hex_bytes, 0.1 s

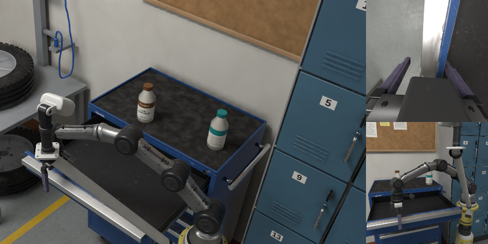R -322 1211 1193, 0 100 0, 56 -1 83, 80. Camera 2119, 8 59 80, 99 -13 0

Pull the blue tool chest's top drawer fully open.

7FF7FA800800800800000
